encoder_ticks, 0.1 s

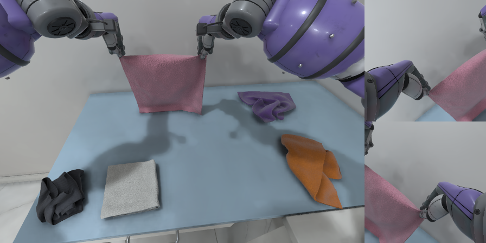R joints 112 42 -68 103 41 -70 54, 653 -116 1079, 39 5 -92, 91 13 39, 0, tips 16 36 125, 21 51 126, 3 51 126, -13 47 122. L joints 121 45 -78 104 46 -65 58, 652 126 1090, 40 -6 -92, -91 13 -40, 0, tips 12 -41 123, 20 -47 125, 5 -49 125, -13 -47 121. Torso joints 389. Base. Head -6 46. Camera 180 -8 1270, 69 -7 -72, -10 -100 0
3321,2521,1277,3224,2517,1255,2657,0,16,36,125,21,51,126,3,51,126,-13,47,122,3427,2559,1155,3228,2566,1314,2705,0,12,-41,123,20,-47,125,5,-49,125,-13,-47,121,389,0,0,2048,1984,2570

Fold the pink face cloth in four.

3308,2540,1280,3277,2520,1224,2677,0,19,72,107,19,29,115,5,41,120,-13,47,122,3416,2581,1158,3282,2566,1287,2726,0,19,-70,108,19,-30,116,5,-40,120,-13,-48,121,389,0,0,2048,1983,2570
